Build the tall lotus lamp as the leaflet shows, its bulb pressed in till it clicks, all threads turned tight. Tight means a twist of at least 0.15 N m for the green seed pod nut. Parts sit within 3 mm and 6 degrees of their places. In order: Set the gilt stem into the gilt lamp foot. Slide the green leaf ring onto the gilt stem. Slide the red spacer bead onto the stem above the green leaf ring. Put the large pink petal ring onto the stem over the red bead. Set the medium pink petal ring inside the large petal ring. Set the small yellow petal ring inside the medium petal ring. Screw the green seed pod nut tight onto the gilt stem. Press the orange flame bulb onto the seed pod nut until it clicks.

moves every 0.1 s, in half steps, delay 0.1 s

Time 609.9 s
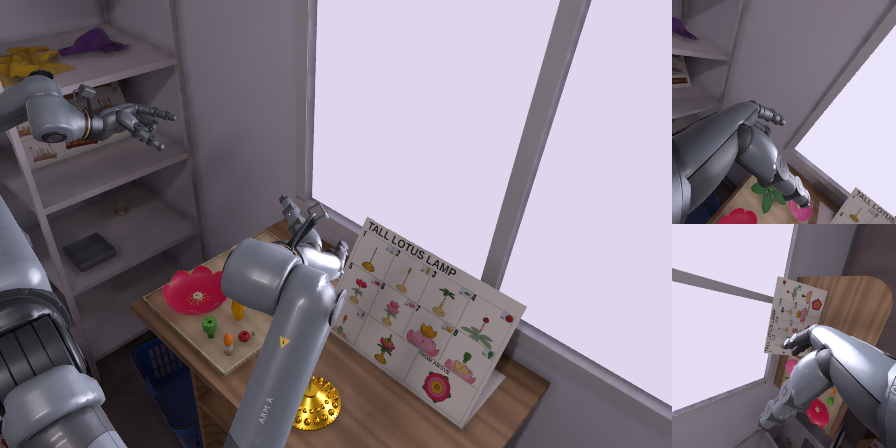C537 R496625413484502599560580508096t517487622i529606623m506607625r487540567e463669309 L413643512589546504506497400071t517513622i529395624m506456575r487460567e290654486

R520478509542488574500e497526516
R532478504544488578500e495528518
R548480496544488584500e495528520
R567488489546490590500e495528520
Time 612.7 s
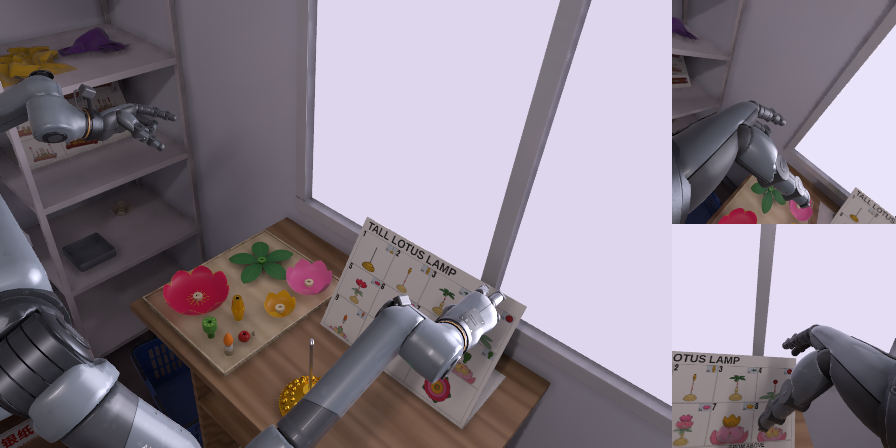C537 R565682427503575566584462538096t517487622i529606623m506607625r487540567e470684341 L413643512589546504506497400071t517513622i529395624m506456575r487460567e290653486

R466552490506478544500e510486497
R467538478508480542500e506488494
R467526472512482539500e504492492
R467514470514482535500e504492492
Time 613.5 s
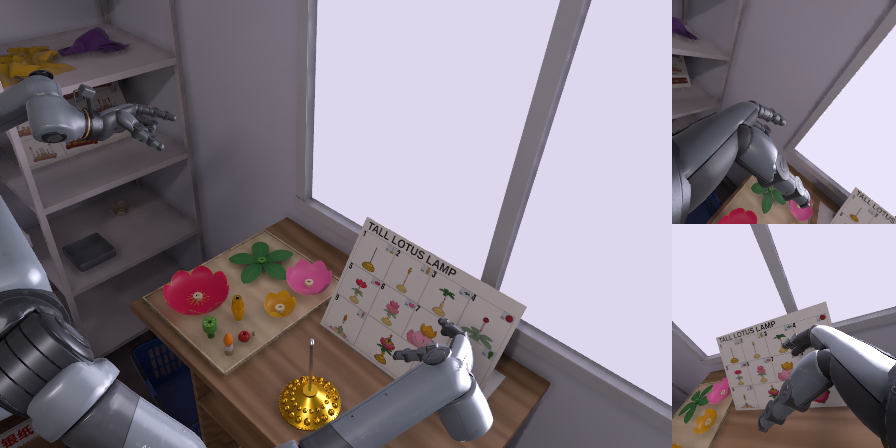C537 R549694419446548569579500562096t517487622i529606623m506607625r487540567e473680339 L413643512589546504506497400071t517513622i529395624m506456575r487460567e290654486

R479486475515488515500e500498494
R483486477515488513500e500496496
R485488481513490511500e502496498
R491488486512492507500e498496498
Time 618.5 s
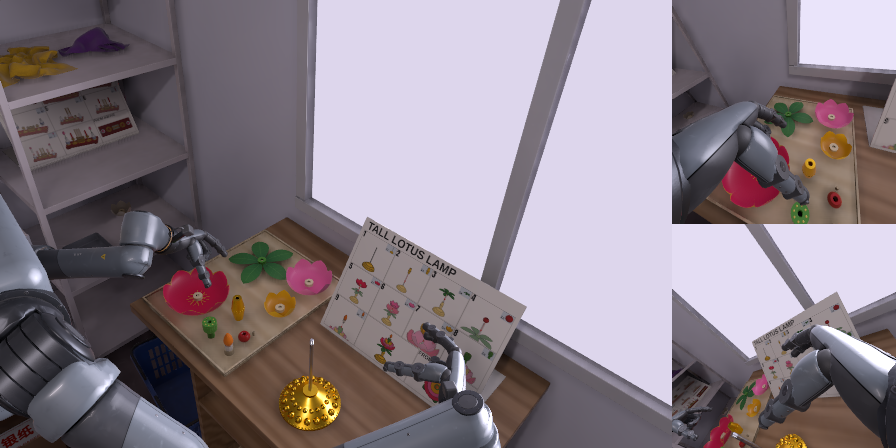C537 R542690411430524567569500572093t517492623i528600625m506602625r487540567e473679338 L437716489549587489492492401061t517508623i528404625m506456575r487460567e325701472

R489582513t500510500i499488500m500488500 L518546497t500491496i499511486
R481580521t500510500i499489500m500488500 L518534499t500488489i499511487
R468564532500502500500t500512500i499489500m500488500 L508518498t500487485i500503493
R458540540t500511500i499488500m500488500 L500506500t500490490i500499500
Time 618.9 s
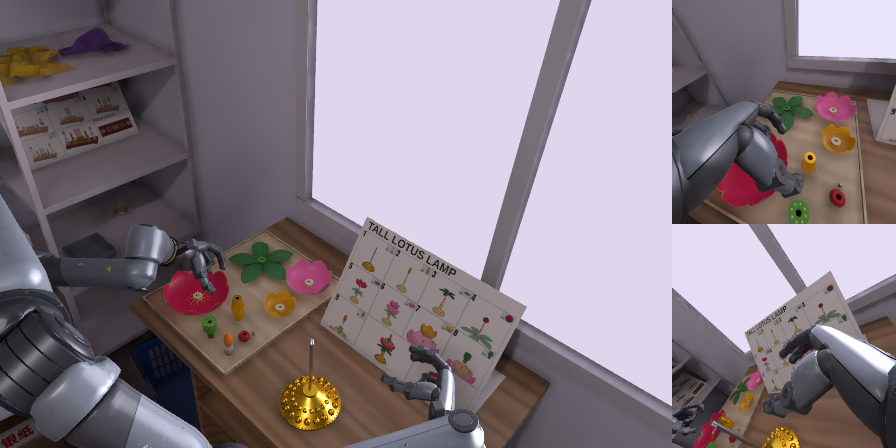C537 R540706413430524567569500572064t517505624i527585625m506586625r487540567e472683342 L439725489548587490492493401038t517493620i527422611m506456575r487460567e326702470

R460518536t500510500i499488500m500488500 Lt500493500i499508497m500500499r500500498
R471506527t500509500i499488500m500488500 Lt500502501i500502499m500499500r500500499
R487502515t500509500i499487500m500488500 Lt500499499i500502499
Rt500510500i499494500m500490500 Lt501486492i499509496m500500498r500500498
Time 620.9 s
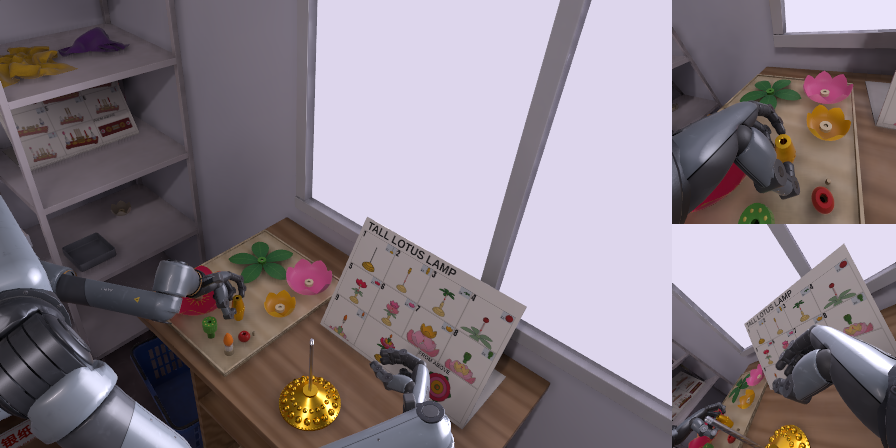C537 R532712421430524567570500572012t517532623i525561624m506561624r487540567e466689342 L450747487548587490492493401027t517483608i527424609m506456575r487460567e335705468

L500500500
Lt500498500i500502500
Lt500495500i500505500
hold
Lt500496500i500505500
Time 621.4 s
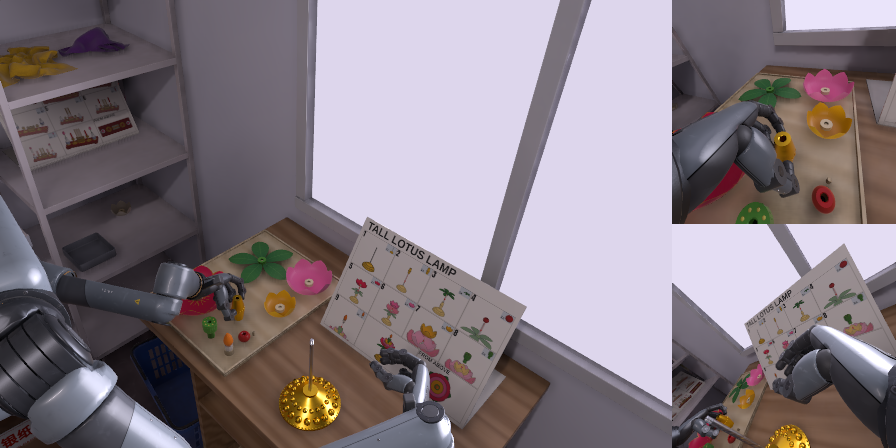C537 R532712421430524567569500572012t517532623i525561624m506561624r487540567e466689342 L450748487548587490492493401022t517481608i526427609m506456575r487460567e335705468

Li500505500
Lt500498500
Lt500498500i500504500
Lt500497500i500505500
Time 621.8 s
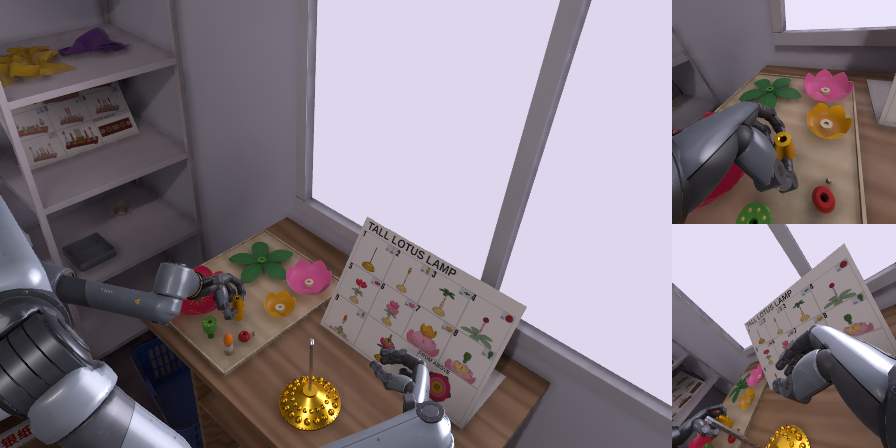C537 R532712421430524567569500572012t517532623i525561624m506561624r487540567e466689342 L450748487548587490492493401016t518477608i526433609m506456575r487460567e335705468

Lt500497500
Lt500501500i500501500
Lt500498499i500502499m500500499r500500499
Lt501496498i500504498m500500497r500500497
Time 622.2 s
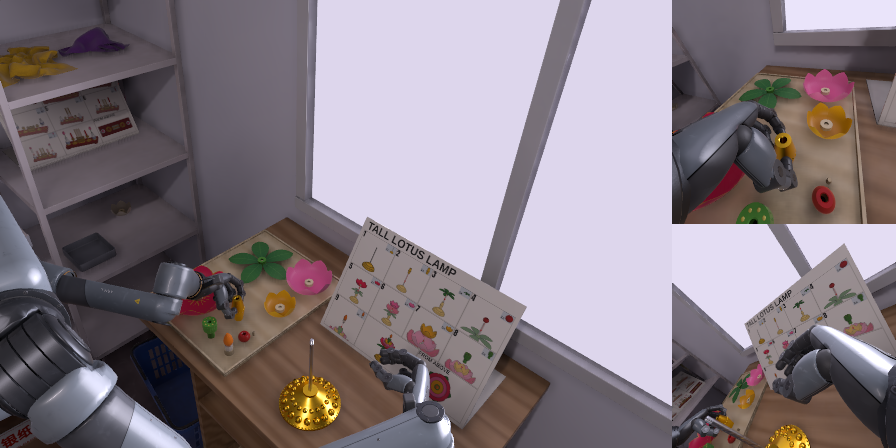C537 R532712421430524567569500572012t517532623i525561624m506561624r487540567e466689342 L450748488548587490492493401014t517476608i526435609m506456575r487460567e335705468

Lt501494498i500505498
L500496500t500495498m500500497r500500497
L500490500t500494498i499507497m500500497r500500497
L500482500m500500497r500500497
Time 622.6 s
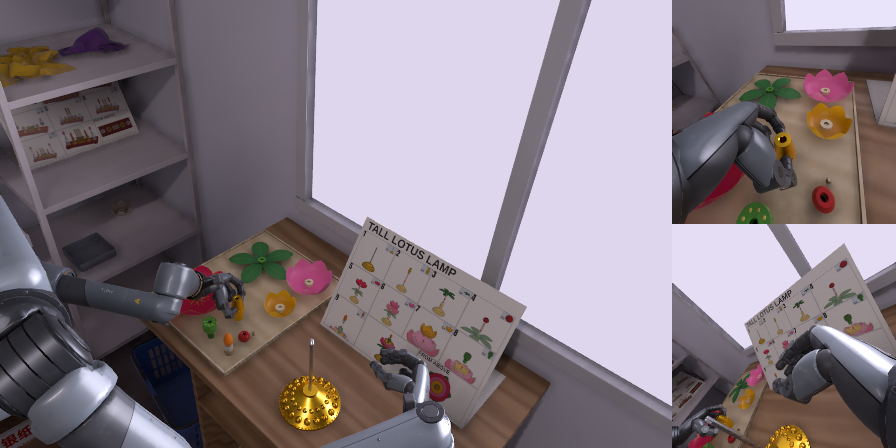C537 R532712421430524567569500572012t517532623i525561624m506561624r487540567e466689342 L450747487548587490492493401013t517475608i526434609m506456571r487460563e335705468

L500476500m500500497r500500497
L500464500
L500450500m500500497r500499497
L500442500
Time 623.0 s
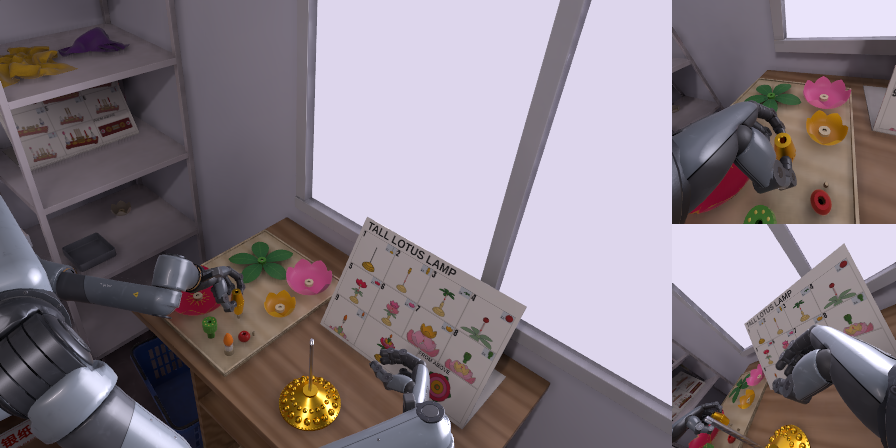C537 R532712421430524567569500572012t517532623i525561624m506561624r487540567e466689342 L450741487548587490492493401013t517475608i526435609m506456568r487460560e335705468

L500444500e505496512
L500464500m500500497r500499498
L500488500
hold
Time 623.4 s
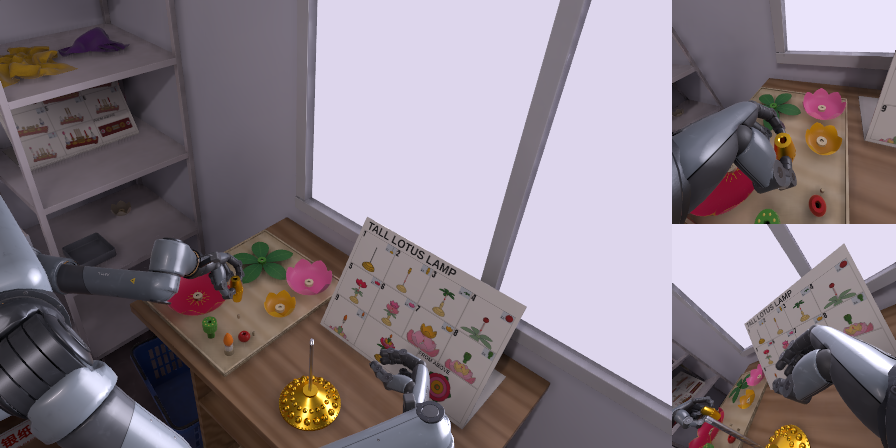C537 R532712421430524567569500572012t517532623i525561624m506561624r487540567e466689342 L450731488548587490492493401013t517475608i526434609m506456565r487458557e336704470

hold
L504474494
L511446485500502500500
L524430467500508500500
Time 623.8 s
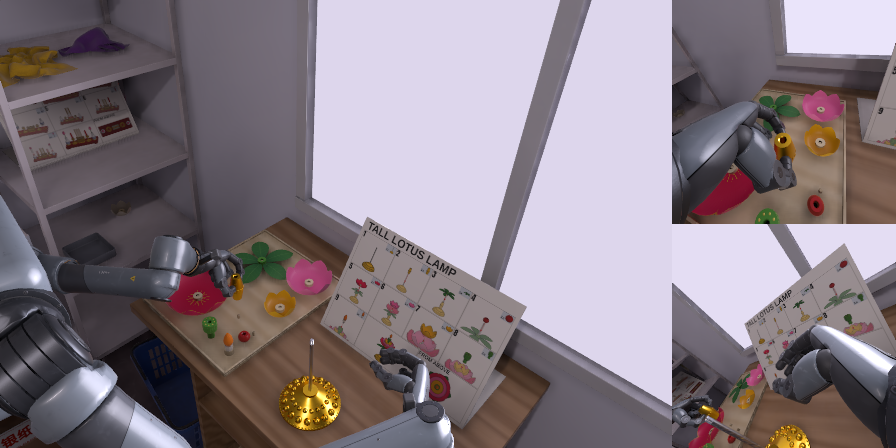C537 R532712421430524567569500572012t517532623i525561624m506561624r487540567e466689342 L451728487548587490492493401013t517475608i526434609m506456563r486458556e337704470

L537426450500514500500e552498511
L547428436500520500500e564496511
L554438431498524502500e568494505
L556446427498528502500e570492501
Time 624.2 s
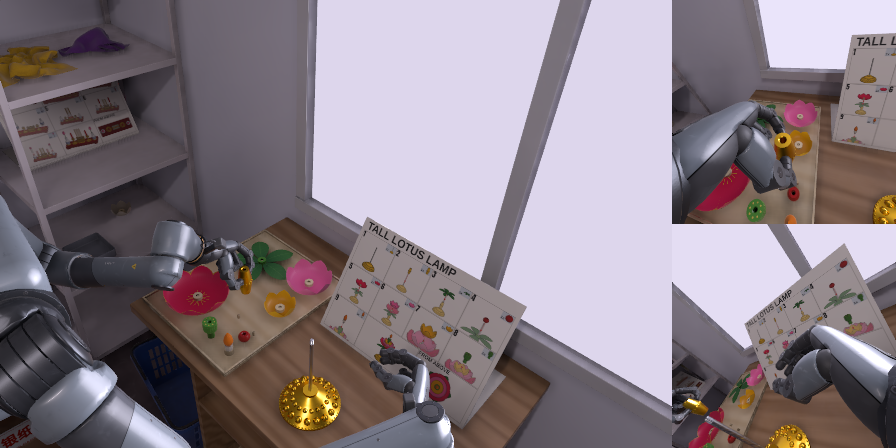C537 R532712421430524567569500572012t517532623i525561624m506561624r487540567e466689342 L459712475547587484480493402013t517475608i526435609m506456563r486458556e347704472

L556450423500530502500e570488499
L558454421500530500500e572486496
L558456421498528500500e575482492
L558460421498526502500e576472504
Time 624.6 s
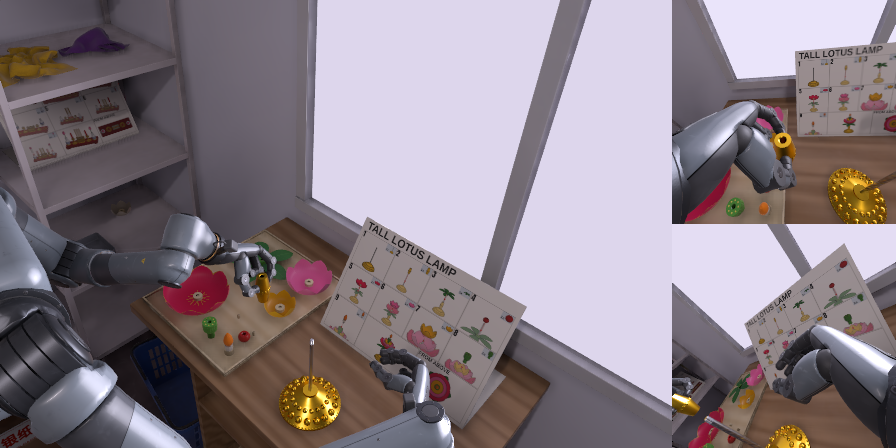C537 R532712421430524567570500572012t517532623i525561624m506561624r487540567e466689342 L471702458541588475460492409013t517475608i526435609m506456563r486458556e363701471

L560462419498526500500e577452528
L556466423498520500500e575446530
L550474430500514500500e569444523
L539486446500508500500e553450519
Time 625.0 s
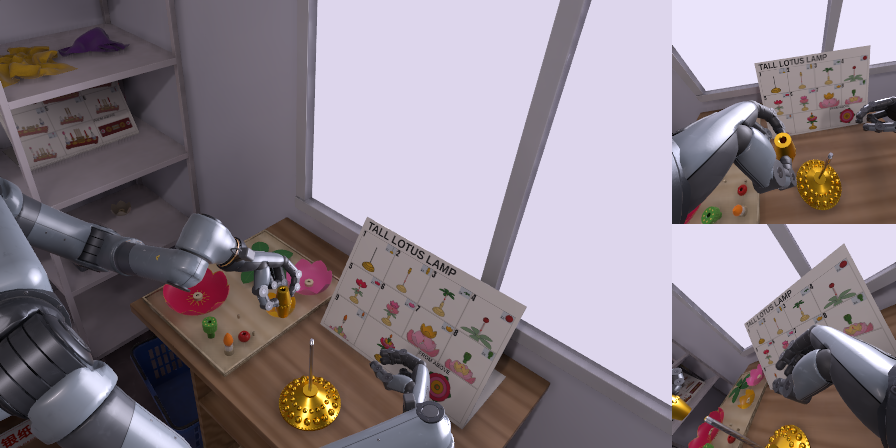C537 R532712421430524567570500572012t517532623i525561624m506561624r487540567e466689342 L483695440535588468445491417013t517475608i526435609m506456563r486458556e380692475

L526496463e535464514
L513500483e516482507
Le504494502
hold
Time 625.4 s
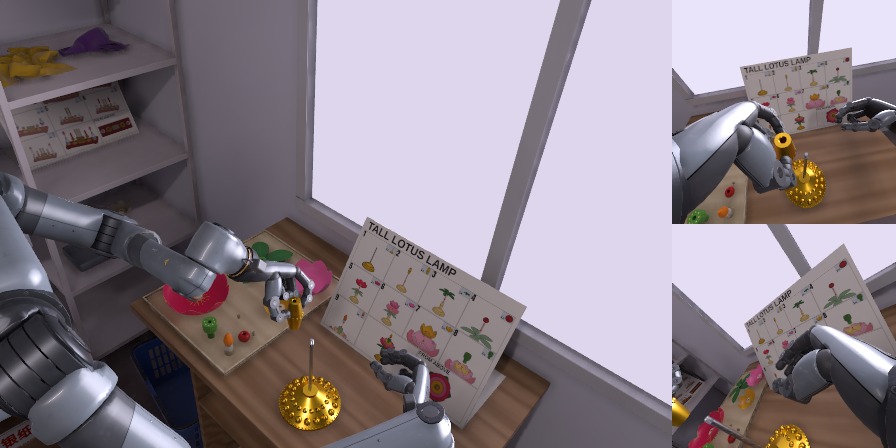C537 R532712421430524568570500572012t517532623i525561624m506561624r487540567e466689342 L488694433534588467443491418013t517475608i526435609m506456563r486458556e389684477

hold
L512500493e512486507
L525502485498500500500e526470509
L533506482e530464507
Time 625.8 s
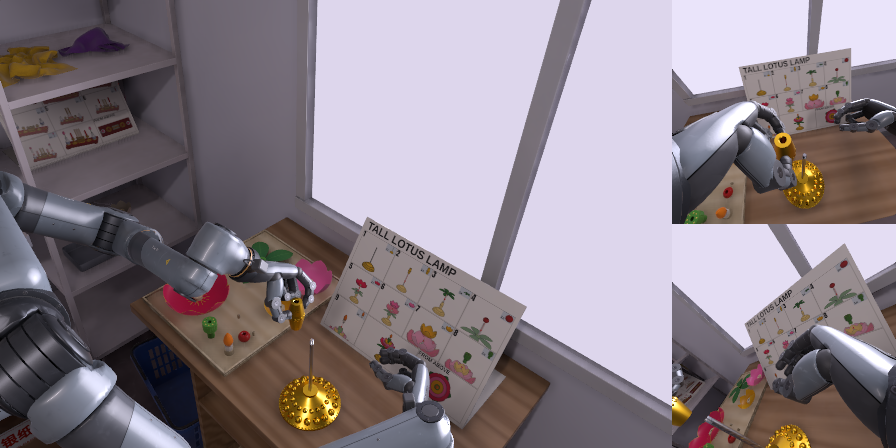C537 R532712421430524567569500572012t517532623i525561624m506561624r487540567e466689342 L490694433534588467443491418013t517475608i526435609m506456563r486458556e390683478

L533510484498500502500e530466503
L527510485e522476497
L519508489
hold
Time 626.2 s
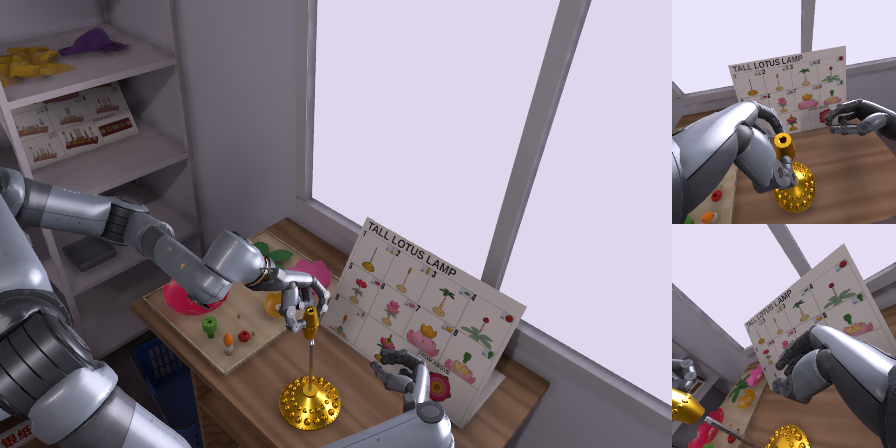C537 R532712421430524567570500572012t517532623i525561624m506561624r487540567e466689342 L497696429533588466444490418013t517475608i526435609m506456563r486458556e396676478

hold
hold
hold
L500504502
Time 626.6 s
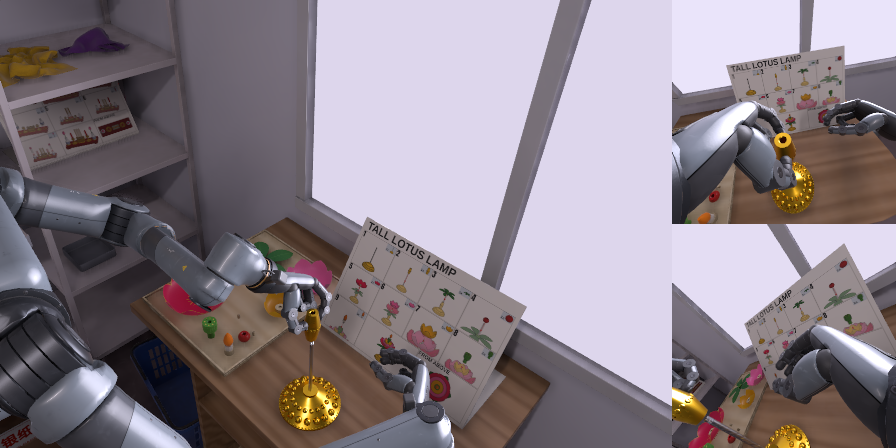C537 R532712421430524567569500572012t517532623i525561624m506561624r487540567e466689342 L497696429534588466444490418013t517475608i526435609m506456563r486458556e396676477

L502510502
L502512500
L500510500
L498508500
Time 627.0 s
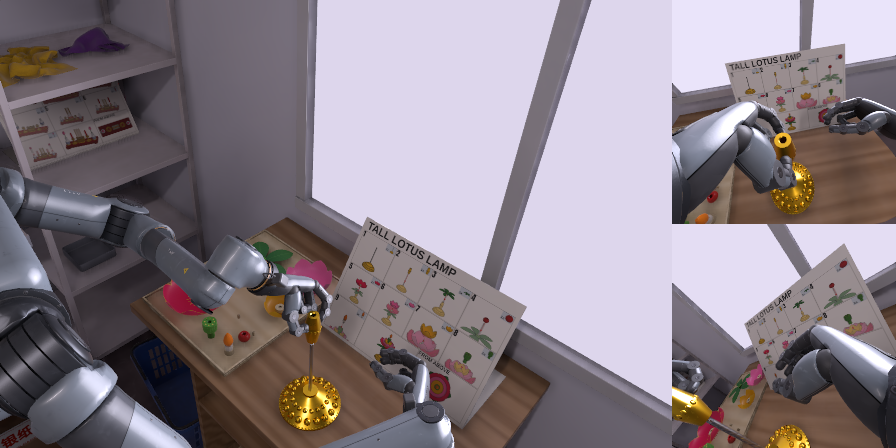C537 R532712421430524567569500572012t517532623i525561624m506561624r487540567e466689342 L497698429534588466444490418013t517475608i526435609m506456563r486458556e396677477

L498508500
hold
L500502500
hold
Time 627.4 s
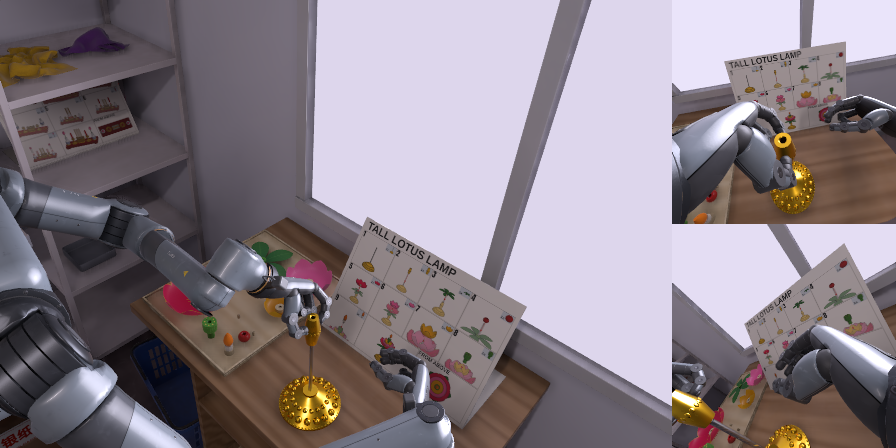C537 R532712421430524567569500572012t517532623i525561624m506561624r487540567e466689342 L497700429534588466444490418013t517475608i526435609m506456563r486458556e396677477

Lt502494498i499508497m500499500r500499500
L500502500
L500514500
L498530500
L498550500
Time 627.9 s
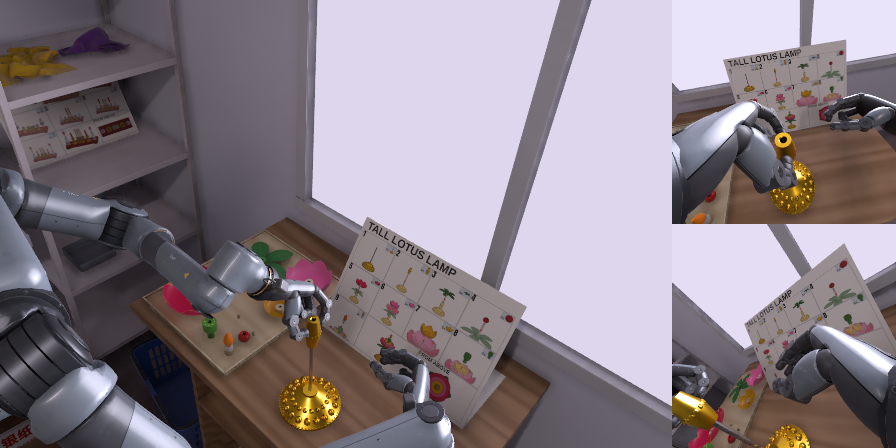C537 R532712421430524567569500572012t517532623i525561624m506561624r487540567e466689342 L497702429534588466444490418013t518475608i526435609m506455563r486457556e395678477

L498566502
L500572500e488516495
L500576500e490514496
L500576500
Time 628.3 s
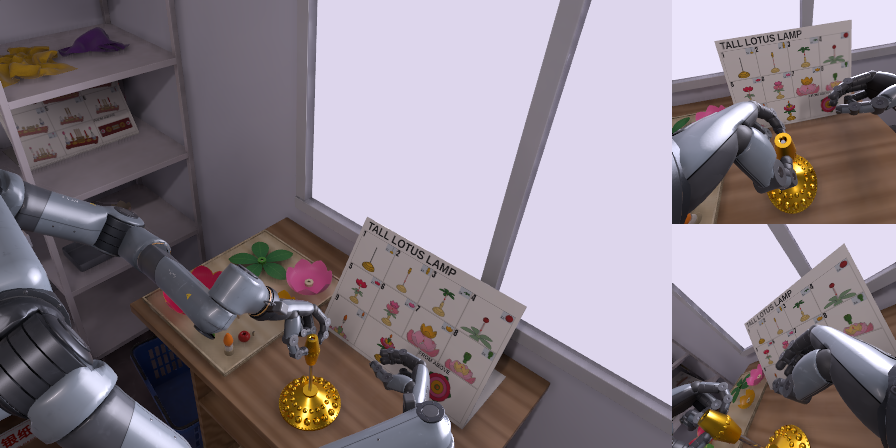C537 R532712421430524567569500572012t517532623i525561624m506561624r487540567e466689342 L497716429534588466444490418013t518475608i526435609m506455563r486457556e393682476

L498576502
L498572502
L500564500
L500548500
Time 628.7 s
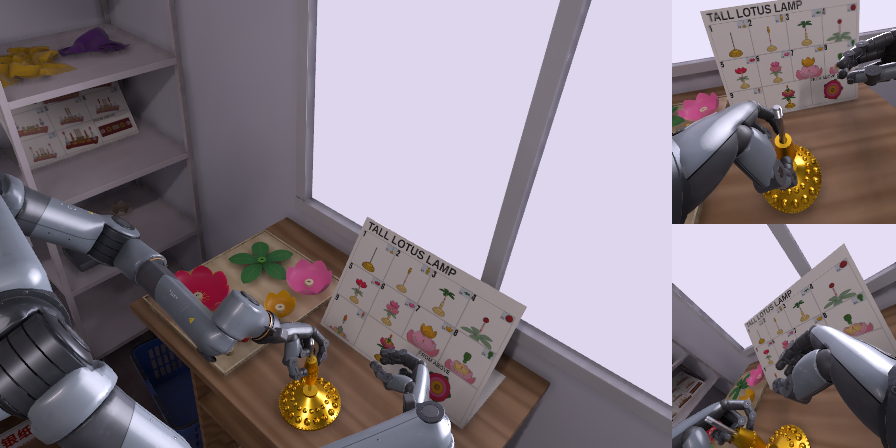C537 R532712421430524567570500572012t517532623i525561624m506561624r487540567e466689342 L497733429533588466444490418013t518475608i526435609m506455563r486457556e390686473

L498532500t501495498i500505498e500502496
L498516500t500498499i500502499e502498502
Lt500501500i500499500e502500500
L500502502500500502500t500502500
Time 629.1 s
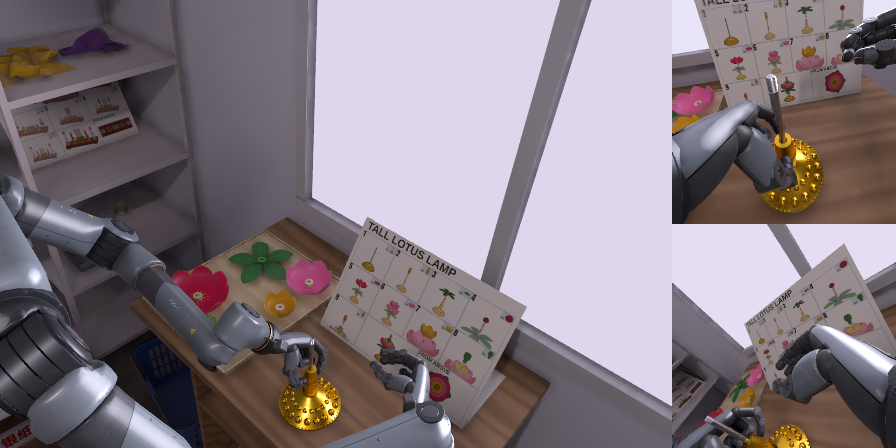C537 R532712421430524567569500572012t517532623i525561624m506561624r487540567e466689342 L497738429534588466444490418014t518475608i526435609m506455563r486457556e389687472

Lt500503500i500498500
Lt500503500i500497500
Lt500506501i501493500m500500502r500501502
Lt500506500i501492500m500501505r500501505
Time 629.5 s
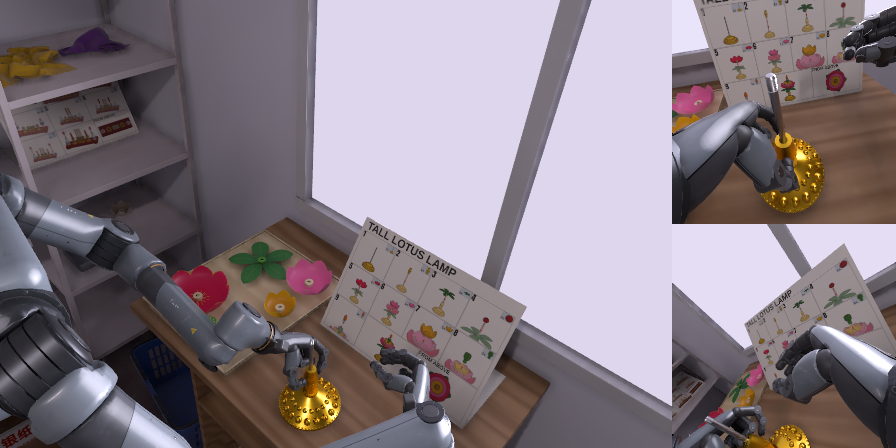C537 R532712421430524567569500572012t517532623i525561624m506561624r487540567e466689342 L497739429533588466444489418018t518478608i526432609m506455563r486457556e390687472

Lt499503499m500502507r500501505
Lm500501508r500501505
Lm500500506r500501505
Lm500499504r500501504
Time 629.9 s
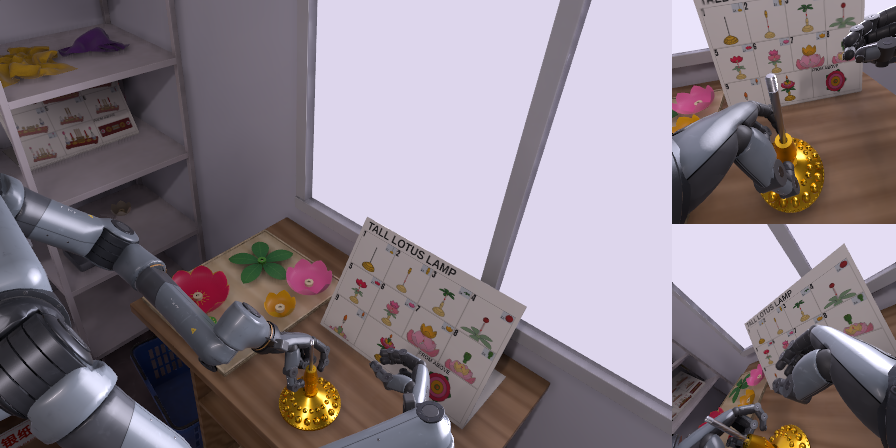C537 R532712421430524567569500572012t517532623i525561624m506561624r487540567e466689342 L497738429533588466444489418025t517483608i527425609m506457572r487459562e390687472

Lr500501503
Lm500500501
hold
L498496500r500500501
L492482506
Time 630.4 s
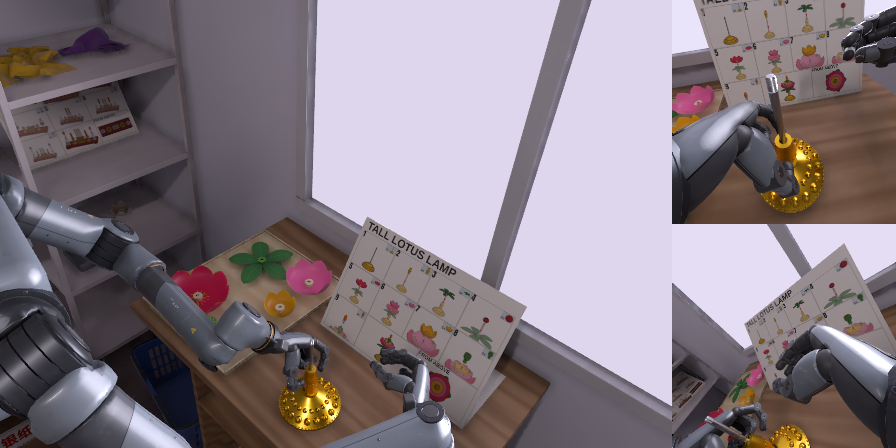C537 R532712421430524567569500572012t517532623i525561624m506561624r487540567e466689342 L497738429533588466444489418025t517483608i527425609m506456575r487460566e390687472

L485464517t500503500i500497500
L476446533t500508507i501492507
L468436546t500512513i501487514
L461446568502500500500t500516514i501484514e461482562
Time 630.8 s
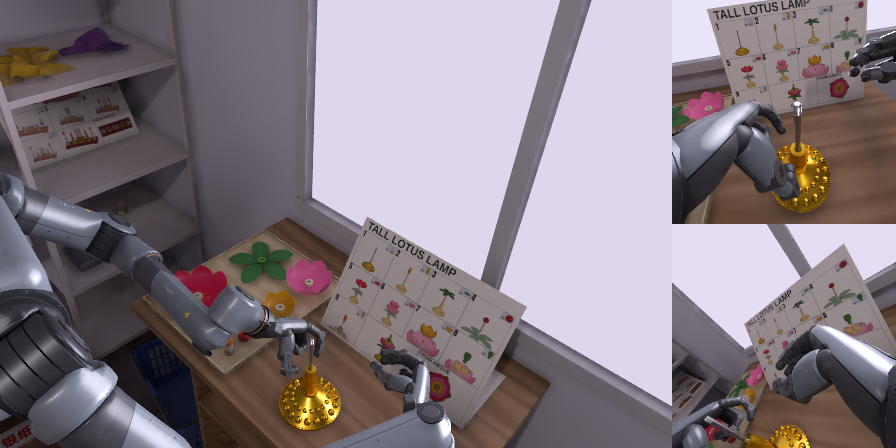C537 R532712421430524567569500572012t517532623i525561624m506561624r487540567e466689342 L493729434533588466444489418033t517487611i527419614m506456575r487460567e387686476

L460462588504502502500t500517509i501484508
L459476598506502504500t500518502i501485501
L461484598506502506500i501490499e447476553
L461488598508500506500e449472550
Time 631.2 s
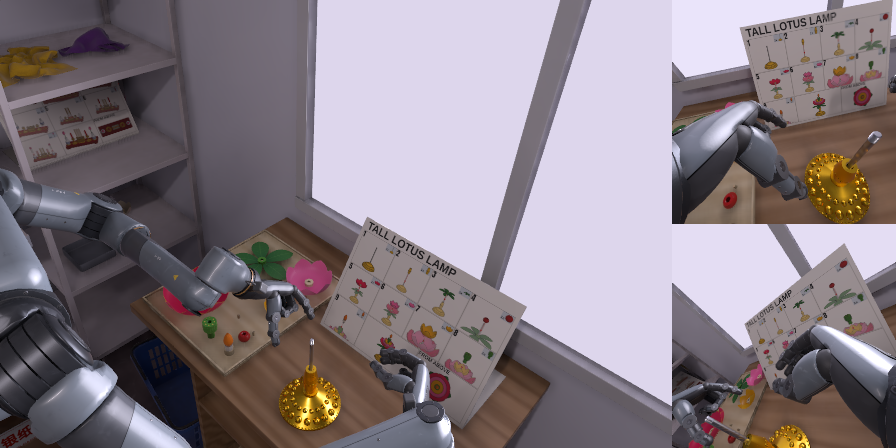C537 R532712421430524567569500572012t517532623i525561624m506561624r487540567e466689342 L484722453531589468443491418065t517508623i529398624m506456575r487460567e376683489

L463490598508500506500e452470546
L463494598508502508500
L463496598510502508500
L463496600510502508500
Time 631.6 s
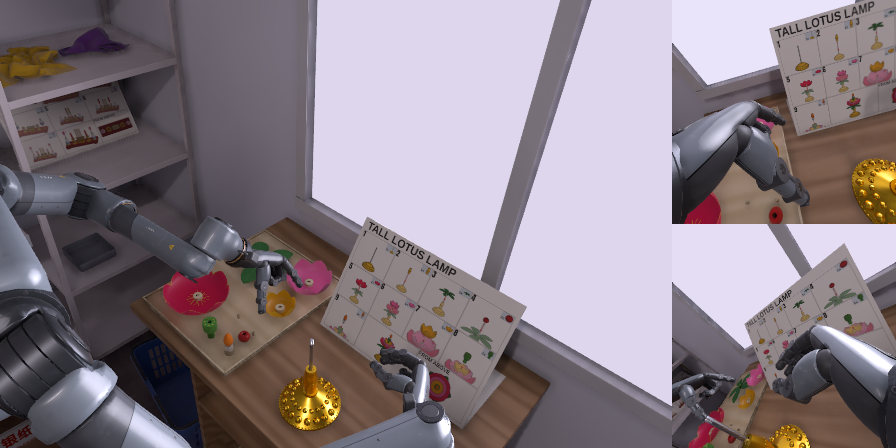C537 R532712421430524567569500572012t517532623i525561624m506561624r487540567e466689342 L476720475526593473443493418070t517513622i529395624m506456575r487460567e365676500

L463498600512502509500e456464530
L463500600512502509500e459462528
L463502598510502508500e461468522
L465504600510502506500e463470518
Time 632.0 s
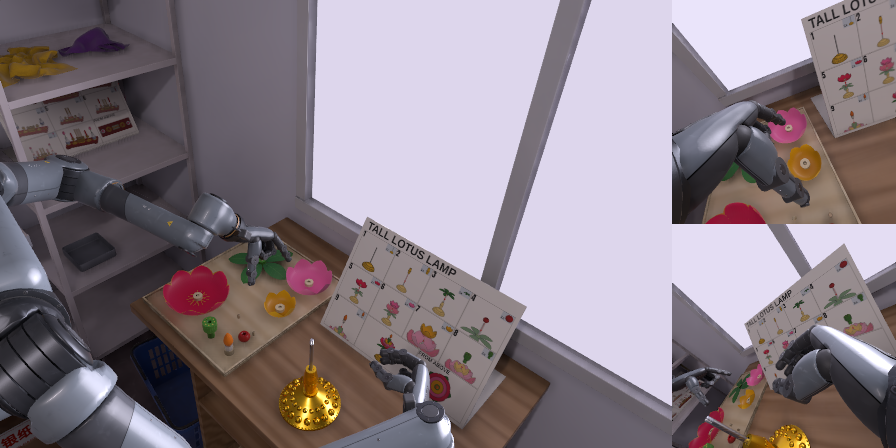C537 R532712421430524567569500572012t517532623i525561624m506561624r487540567e466689342 L468720497520596480442496419070t517513622i529395624m506456575r487460567e356669506

L465506600510502506500
L465508600510502506500
L465510598508500506500
L465514598508500506500
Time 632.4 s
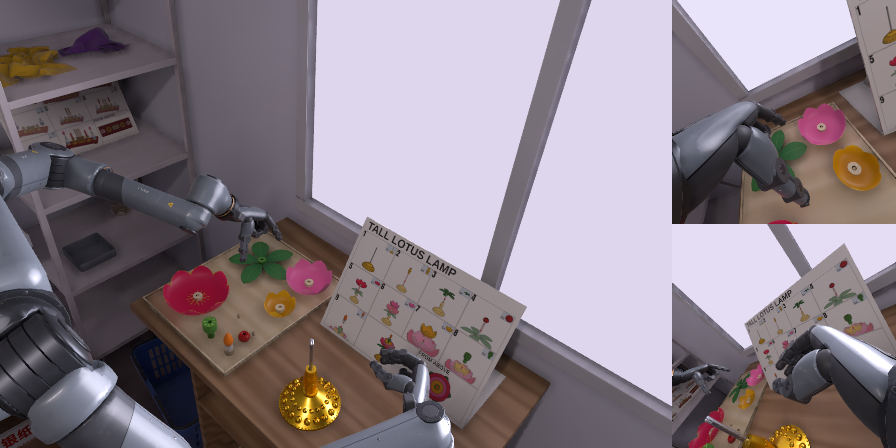C537 R532712421430524567569500572012t517532623i525561624m506561624r487540567e466689342 L460722519515598487441498420070t517513622i529395624m506456575r487460567e348664509

L465520598508502506500e486480507
L467528594506500504500
L474534585504500502500
L483542559504500502500
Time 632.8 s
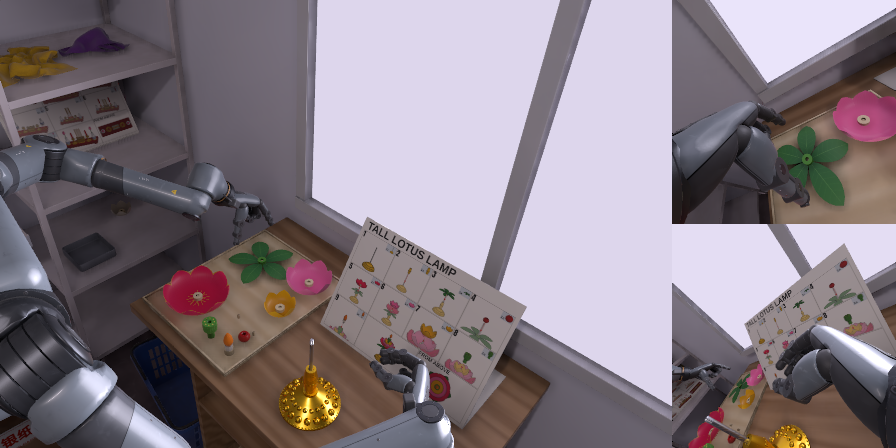C537 R532712421430524567570500572012t517532623i525561624m506561624r487540567e466689342 L453727540511599491440499420070t517513622i529395624m506456575r487460567e345660511

L492542534
L497526512
L500508502
hold
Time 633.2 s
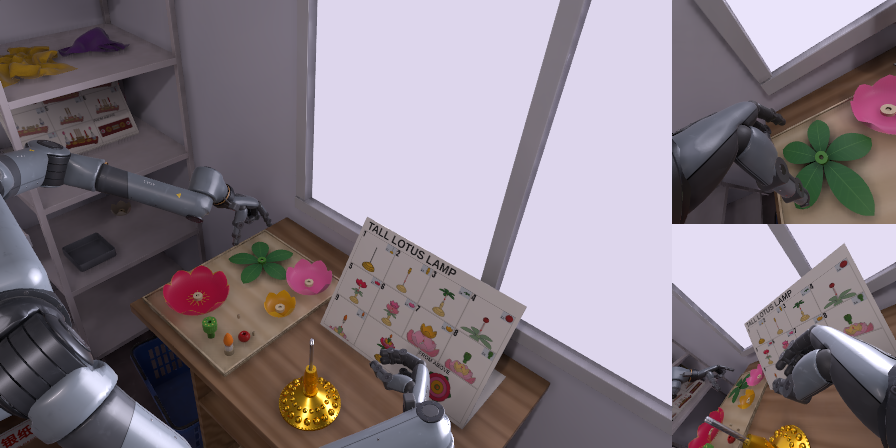C537 R532712421430524567569500572012t517532623i525561624m506561624r487540567e466689342 L451734547510599492440500420070t517513622i529395624m506456575r487460567e346663510

hold
hold
hold
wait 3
L504520496
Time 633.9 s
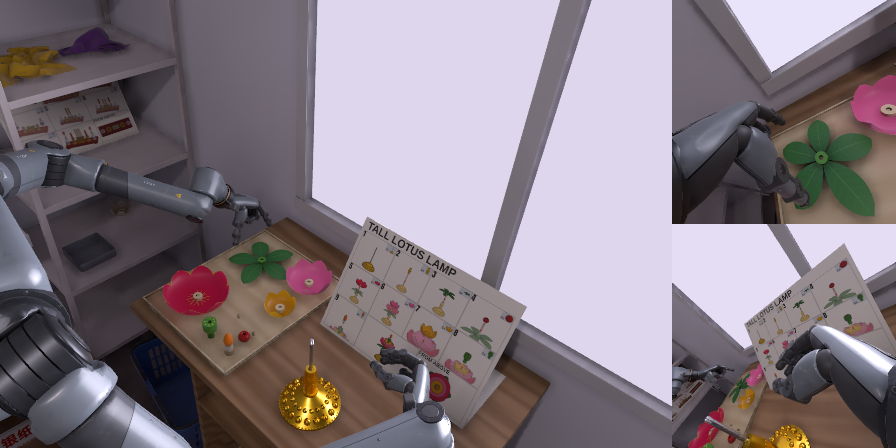C537 R532712421430524567569500572012t517532623i525561624m506561624r487540567e466689342 L451734546510599492440500420070t517513622i529395624m506456575r487460567e346663510

L508542492
L511558489
L510564491
L508562490e525528485
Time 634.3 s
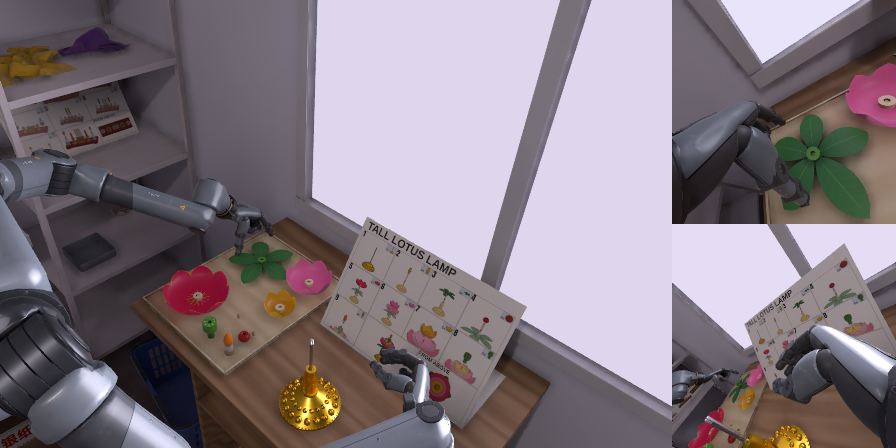C537 R532712421430524567569500572012t517532623i525561624m506561624r487540567e466689342 L453743545510599492440500420070t517513622i529395624m506456575r487460567e349667508

L506554494
L502540496
L500528498
L500512500
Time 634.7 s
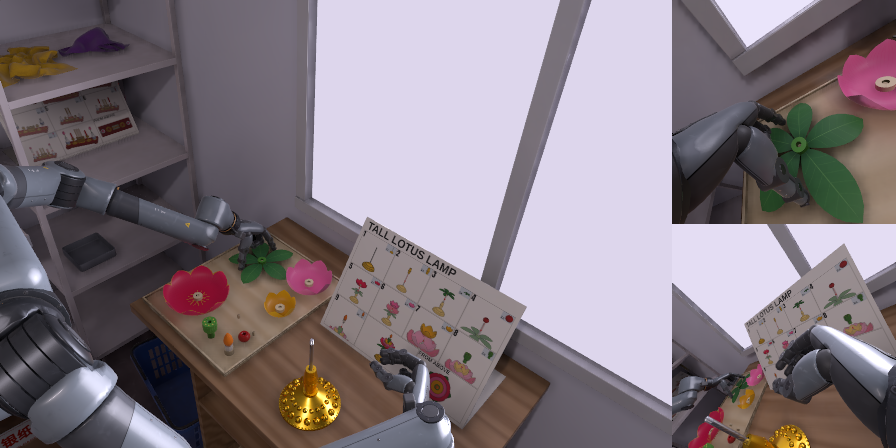C537 R532712421430524567570500572012t517532623i525561624m506561624r487540567e466689342 L454754544510599492440500420070t517513622i529395624m506456575r487460567e353673504

hold
Lt500490502i499507501
L500502500t500488502i499510501
hold
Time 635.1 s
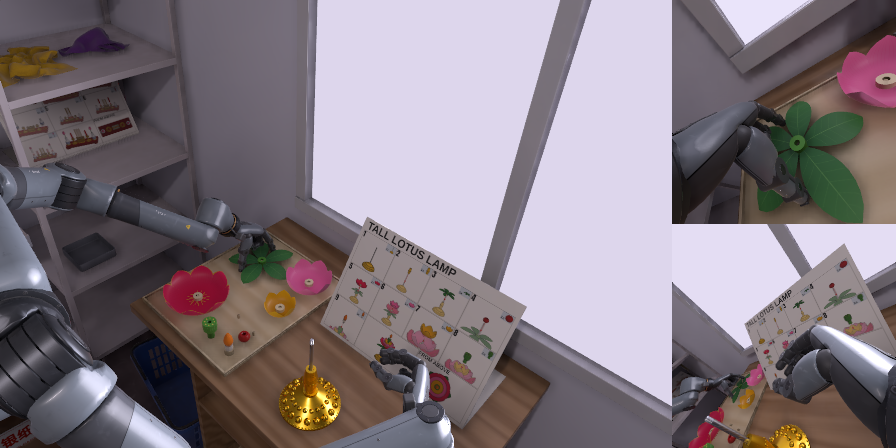C537 R532712421430524567569500572012t517532623i525561624m506561624r487540567e466689342 L454754544510599492440500420066t517510622i529399624m506456575r487460567e354674504

Lt500491501i499507500
Lt500492501i499507500
Li500504500
Lt500495501i500504501
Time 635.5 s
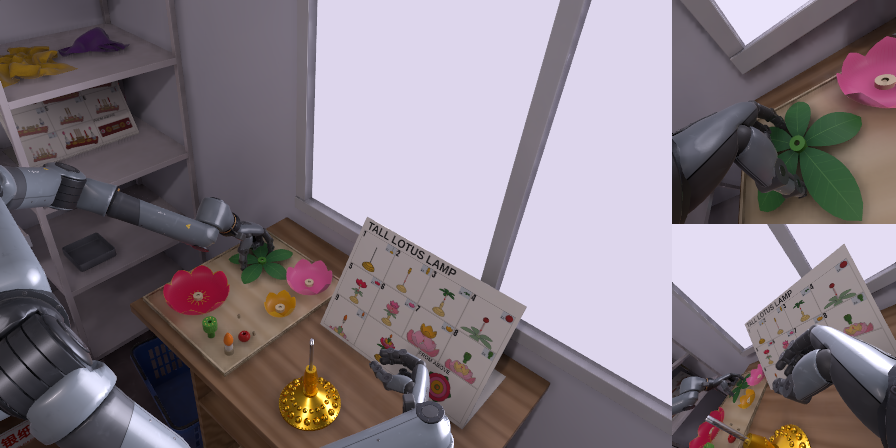C537 R532712421430524567569500572012t517532623i525561624m506561624r487540567e466689342 L455754543510599492440500420056t517504623i528407624m506456575r487460567e354673504

Lt500490502i499507501m500500498r500500497
Lt500489502i499508501m500500497
L498502502t500488502i499508501m500500497r500500497
L498500502t501490501m500500497r500500497
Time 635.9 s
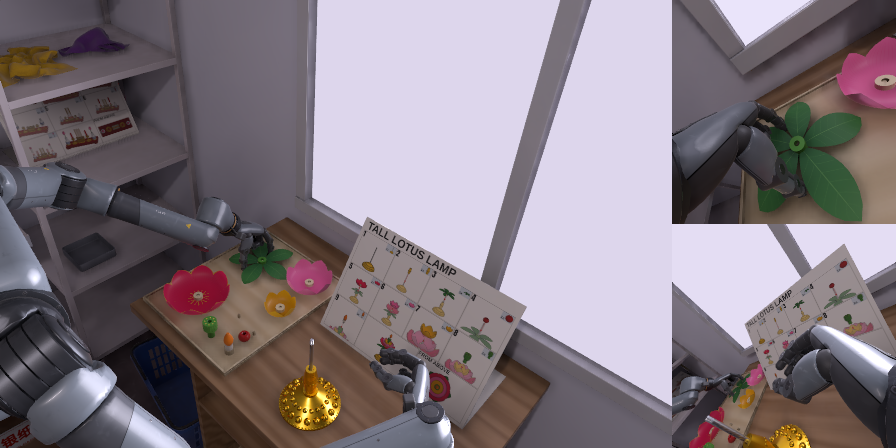C537 R532712421430524567569500572012t517532623i525561624m506561624r487540567e466689342 L455754543510599492440500420054t516503624i528409625m506456572r487460564e354673504

L498496502m500500497r500500497
L498490502
L498480500i499508500m500500497r500500497
L500472500
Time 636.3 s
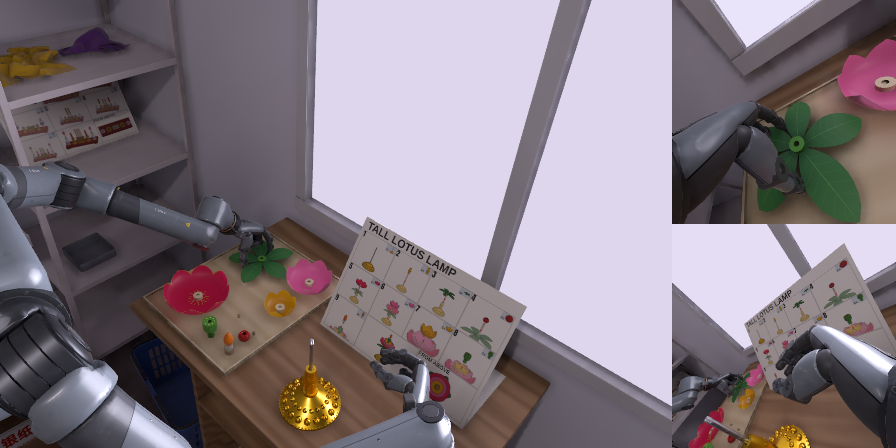C537 R532712421430524567569500572012t517532623i525561624m506561624r487540567e466689342 L455753544510599492440500420051t517500624i528409625m506456569r487460561e353673504

L500464500m500500497r500499497
L500456500
L500448500t500492500i500506500m500500497r500499498
L500446500
